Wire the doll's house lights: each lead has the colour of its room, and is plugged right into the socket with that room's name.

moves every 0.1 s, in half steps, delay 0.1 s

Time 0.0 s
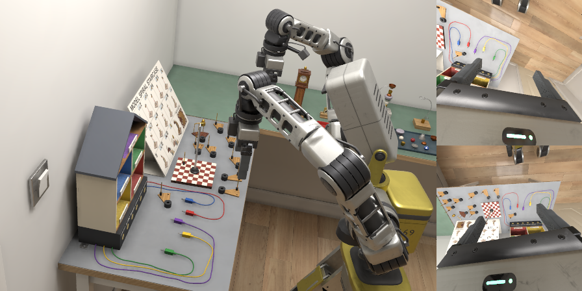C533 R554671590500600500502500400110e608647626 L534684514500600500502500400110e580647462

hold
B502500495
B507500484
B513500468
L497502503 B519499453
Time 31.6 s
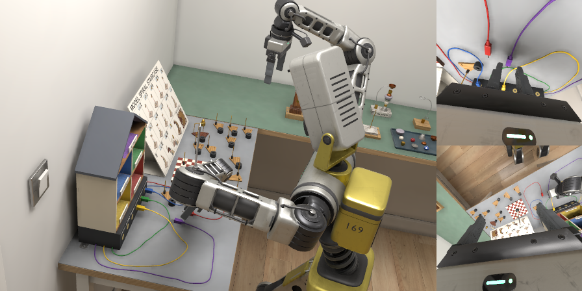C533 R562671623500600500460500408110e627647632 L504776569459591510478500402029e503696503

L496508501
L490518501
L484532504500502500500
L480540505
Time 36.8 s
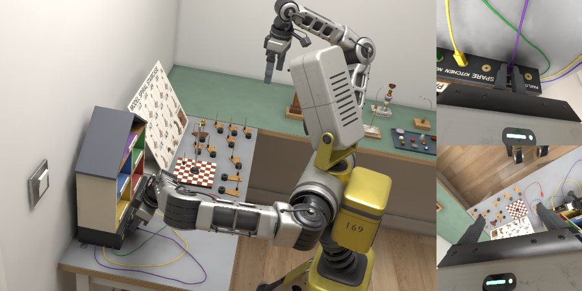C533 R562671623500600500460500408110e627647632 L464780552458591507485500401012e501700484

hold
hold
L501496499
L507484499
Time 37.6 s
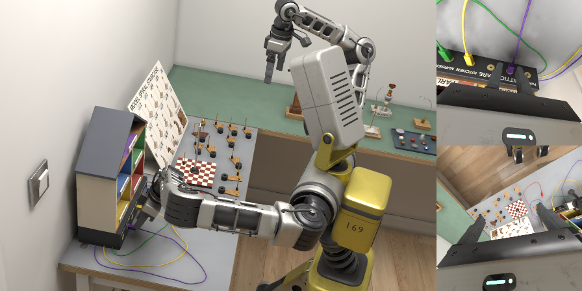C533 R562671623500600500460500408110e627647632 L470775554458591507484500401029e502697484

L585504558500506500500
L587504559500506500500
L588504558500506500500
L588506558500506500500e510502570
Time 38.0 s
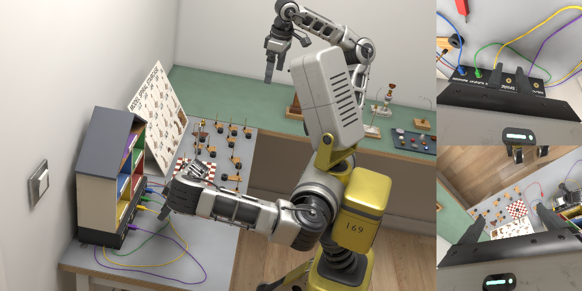C533 R562671623500600500460500408110e627647632 L488775565458591509480500402029e502696495

L584506556500506500500e512504570
L577504552e517502569
L562504541500504500500
L543502529
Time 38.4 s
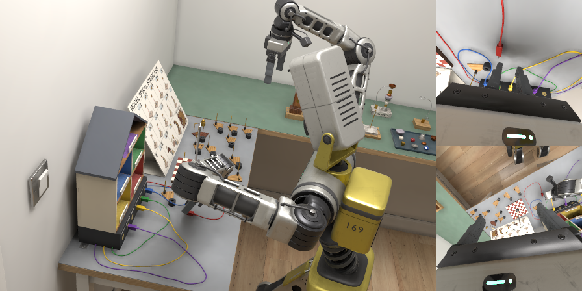C533 R562671623500600500460500408110e627647632 L506776577459590510476500403029e505696510

L523502517
hold
hold
hold
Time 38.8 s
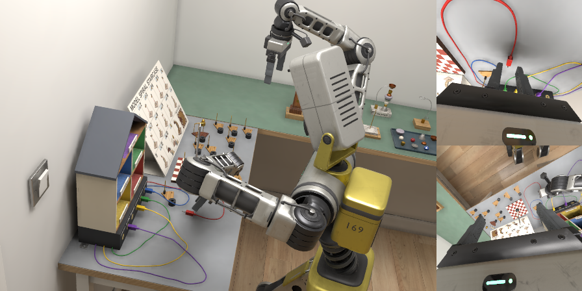C533 R562671623500600500460500408110e627647632 L512776581459590511475500403029e507697515

hold
L496508501
L493518501499496499500
L486532502499494499500
L481538503
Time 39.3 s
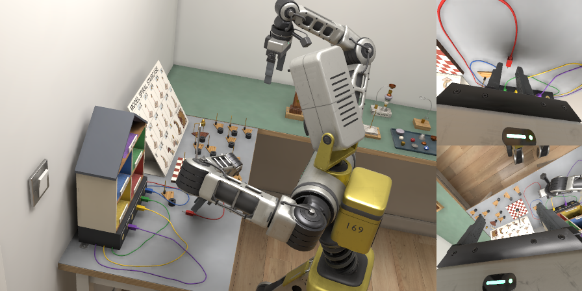C533 R562671623500600500460500408110e627647632 L512778581459591510476500403029e507698516

L486534502500498500500
L490522501
L496512501
hold
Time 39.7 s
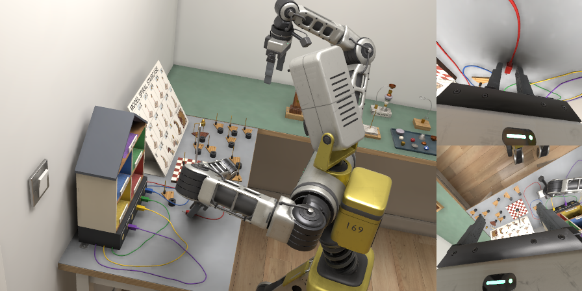C533 R562671623500600500460500408110e627647632 L508785581459591509479500402029e507703516

hold
L501500501500500500471
hold
L500500500
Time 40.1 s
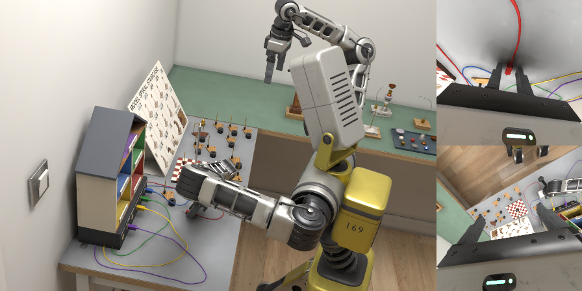C533 R562671623500600500460500408110e627647632 L508785582459591509478500402027e507704517

hold
hold
hold
L499486501
L494472500
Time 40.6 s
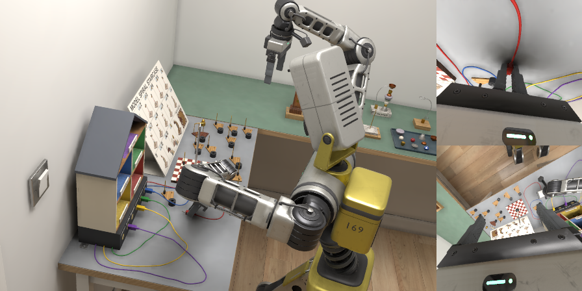C533 R562671623500600500460500408110e627647632 L508785582459591509478500402012e507704517

L484456488e495468480
L470450473e490458460
L454462450501498499500
L441482429500496500500
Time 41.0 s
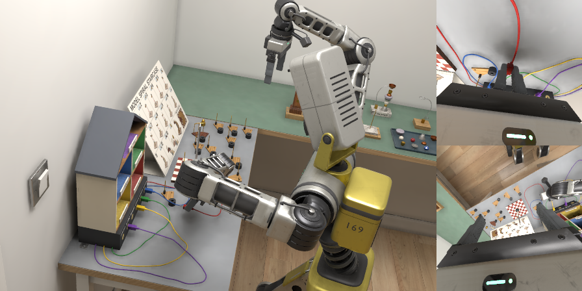C533 R562671623500600500460500408110e627647632 L505777579459591509478500402012e506698512

L437496419500496500500
L437498419e491492416
L436500418500496500500e497490416
L436500418e501496418
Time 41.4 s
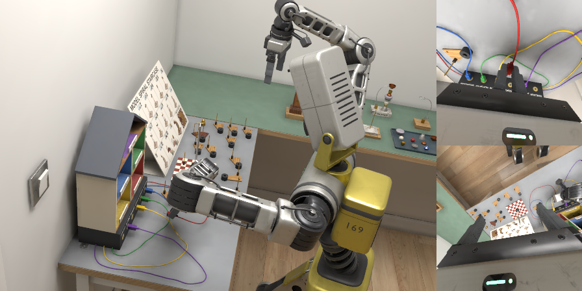C533 R562671623500600500460500408110e627647632 L491775563459591508481500402012e502695494

L437500419499496499500e505498420
L438500421e509500427
L441508432499496501500e508508444
L446518449e506512462
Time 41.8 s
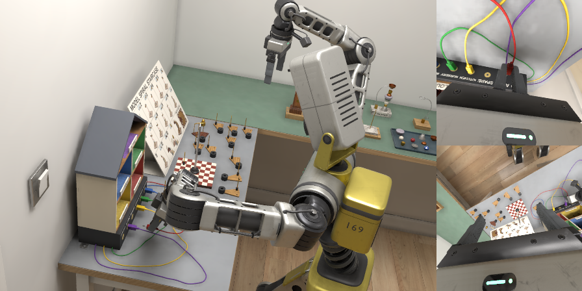C533 R562671623500600500460500408110e627647632 L479774548460591507483500401012e503695476

L462524473e502512482
L478522491e499512499
L492514500e499506501
L499506501e498504504
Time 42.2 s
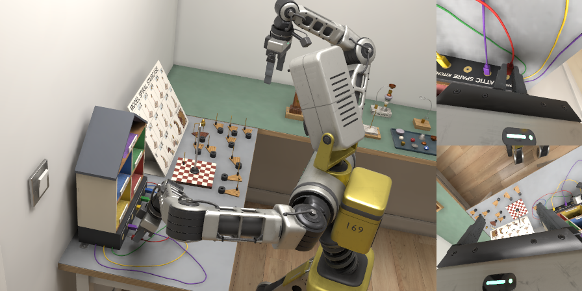C533 R562671623500600500460500408110e627647632 L469779539459591506484500401012e503697471

Le500498500
hold
hold
L491498502
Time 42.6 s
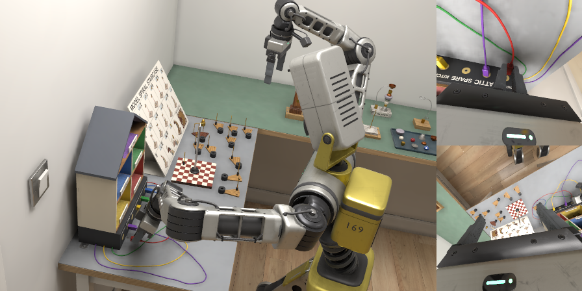C533 R562671623500600500460500408110e627647632 L468780539459591506484500401012e503697472

L483498502
L479498503501500499500
L479500503
L479500503
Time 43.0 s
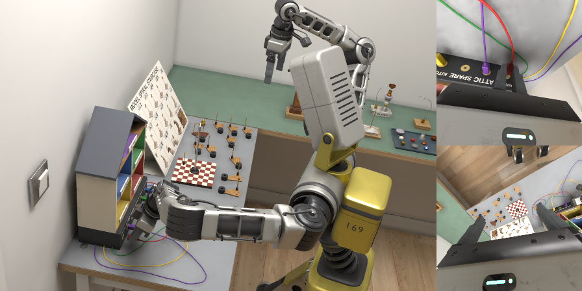C533 R562671623500600500460500408110e627647632 L465779539459591507484500401012e503698473

L474500505
L471500504
L469500504501500504500
L469500504
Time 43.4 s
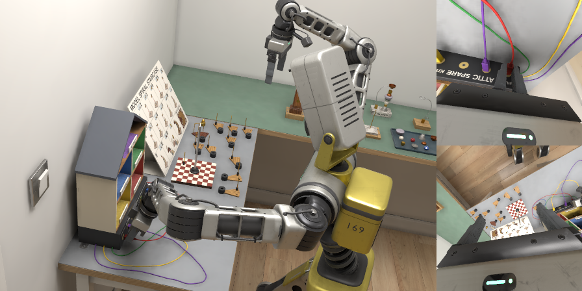C533 R563671623500600500460500408110e627647632 L463779540461592506484500401012e503698474

hold
hold
L490500501
L500500500
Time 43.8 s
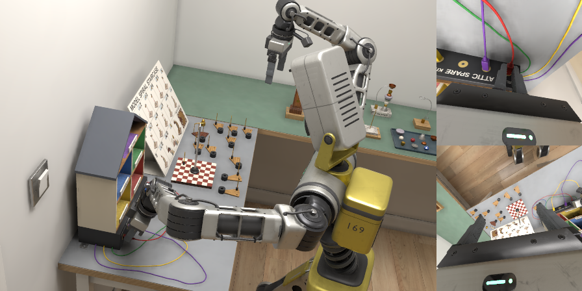C533 R563671623500600500460500408110e627647632 L462779540461592506484500401012e503699474

L503500500
hold
hold
hold
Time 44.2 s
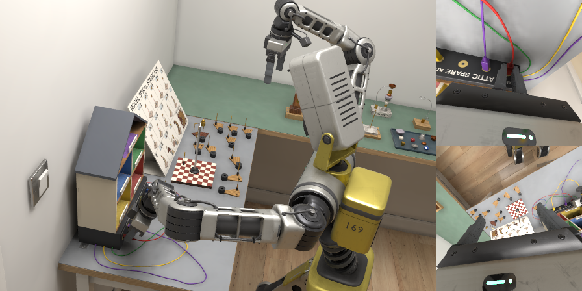C533 R562671623500600500460500408110e627647632 L462780540459591507484500401012e503699473

L501498501500500500517
hold
hold
hold
L501496499
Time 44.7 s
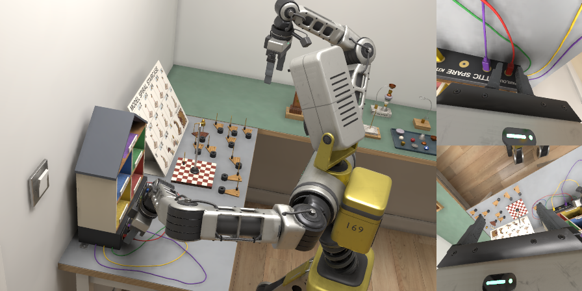C533 R562671623500600500460500408110e627647632 L463779540459591507484500401029e503699473

L506486497
L518472505500500500509e504476496
L535462517501500501500
L548458535500500503519
